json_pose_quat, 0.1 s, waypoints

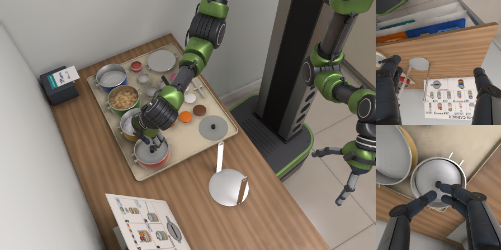R 653 1 93, 0 0 -100, -44 90 0, 5, tips 0 -11 142, 12 11 144, -12 12 144. L 342 477 203, 38 -19 -91, 45 89 0, 126, tips 0 75 145, 12 -74 147, -12 -74 147. Base. Camera 879 571 1139, -30 -44 -85, -79 62 -4
{"right": {"position": [0.653, 0.001, 0.093], "rotation": [0.000, -0.226, 0.974, 0.000], "gripper": 0.005, "thumb": [0.000, -0.011, 0.142], "index": [0.012, 0.011, 0.144], "middle": [-0.012, 0.012, 0.144]}, "left": {"position": [0.342, 0.477, 0.203], "rotation": [0.211, 0.228, 0.949, -0.050], "gripper": 0.126, "thumb": [0.000, 0.075, 0.145], "index": [0.012, -0.074, 0.147], "middle": [-0.012, -0.074, 0.147]}, "base": [0.000, 0.000, 0.000]}

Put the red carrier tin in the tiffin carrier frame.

{"right": {"position": [0.653, 0.002, 0.094], "rotation": [0.001, -0.227, 0.974, 0.001], "gripper": 0.027, "thumb": [0.000, -0.025, 0.146], "index": [0.012, 0.023, 0.147], "middle": [-0.012, 0.023, 0.147]}, "left": {"position": [0.343, 0.477, 0.203]}}
